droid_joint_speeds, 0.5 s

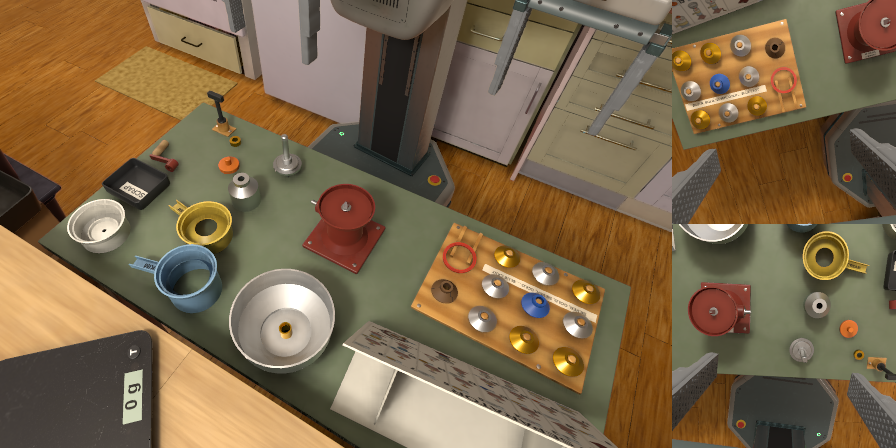R joints 117 7 -86 89 -63 97 -96, 518 68 369, 0 0 -100, 0 -100 0, 128. L joints 159 74 -129 119 118 -106 43, 398 446 352, 0 0 -100, 0 -100 0, 128. Torso joints 537. Base. Camera 942 479 716, -48 -33 -82, -58 82 2

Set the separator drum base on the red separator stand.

[0.00, 0.03, 0.00, 0.02, 0.00, 0.00, 0.00, 0.00, 0.00, -0.03, 0.00, 0.01, 0.01, 0.01, 0.02, 0.00, 0.000, 0.005, 0.211, 0.175]
